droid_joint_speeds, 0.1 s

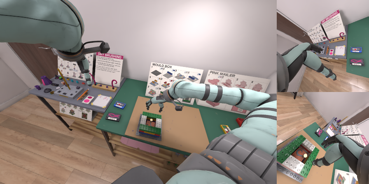R joints -15 90 11 131 104 -53 5, 346 -320 163, 0 0 -100, 72 69 0, 57, tips 13 5 105, 18 75 106, 3 75 106. L joints 132 37 -92 94 118 -90 113, 475 -44 396, 0 0 -100, -100 0 0, 81, tips 13 10 103, 18 -89 104, 3 -90 105. Torso joints 266. Base. Camera 120 -47 600, 62 -41 -67, -52 -85 5

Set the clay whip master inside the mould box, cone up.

[-0.09, 0.04, 0.24, -0.05, 0.23, -0.11, -0.05, 0.00, -0.001, -0.025, -0.005, -0.001, 0.025, -0.004, 0.000, 0.029, 0.000, 0.00, 0.00, 0.00, 0.00, 0.00, 0.00, 0.00, 0.00, 0.000, 0.000, 0.000, 0.000, 0.000, 0.000, 0.000, 0.000, 0.000, 0.000, 0.000, 0.000, 0.00]
